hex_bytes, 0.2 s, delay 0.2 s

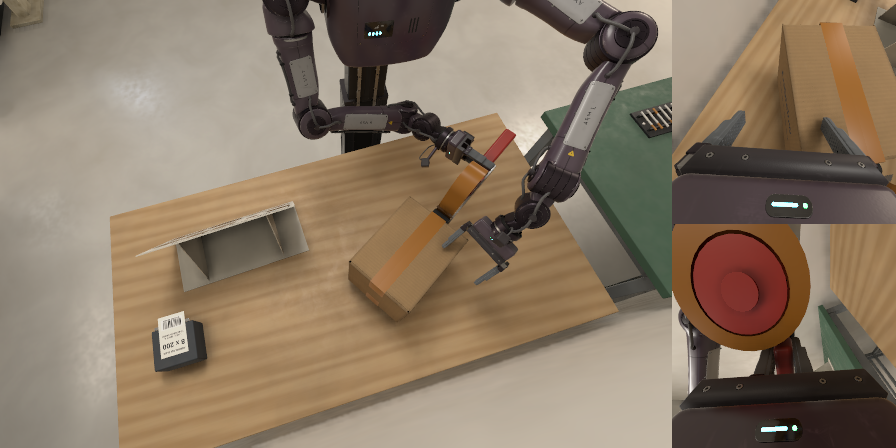R 396 801 495, 74 0 -67, 20 96 22, 22. L 308 852 243, -53 78 -34, -59 -5 80, 110. Base. Camera 1069, -2 92 38, 100 3 0

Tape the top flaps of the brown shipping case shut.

83D8FD7F57FB7FB7EEFF9800800800800800800014800800800
